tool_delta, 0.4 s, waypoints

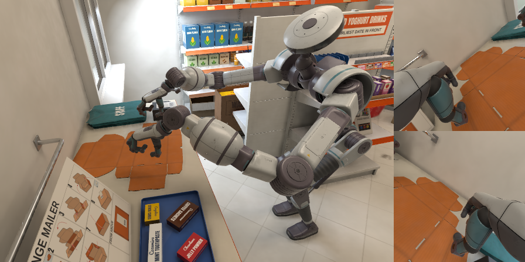R -276 606 1178, -21 98 -5, -95 -21 -24, 29, tips 24 23 138, 24 92 136, 8 54 93. L -244 603 819, -21 98 2, 97 21 -9, 30, tips 24 -23 137, 24 -92 135, 9 -54 93. Base. Camera 1509, -2 52 86, 100 3 0

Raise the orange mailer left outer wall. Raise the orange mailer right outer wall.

R505516546498500500501t501500495i500500499m500501500 L504483546501499500499t500499496i500500500m500500500 B500500500
